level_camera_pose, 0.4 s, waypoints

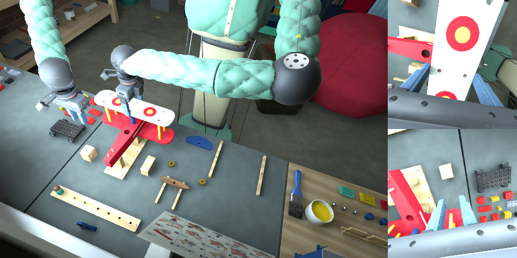R -372 648 531, 0 100 0, -94 0 35, 28. L -183 637 605, 0 100 -1, 34 0 94, 85. Base. Camera 854, 7 78 62, 100 -9 0
R407662383500600500406500535028 L454659401500600499534500594085 B500500500

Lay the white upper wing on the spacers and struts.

L454660401499600500534500594075
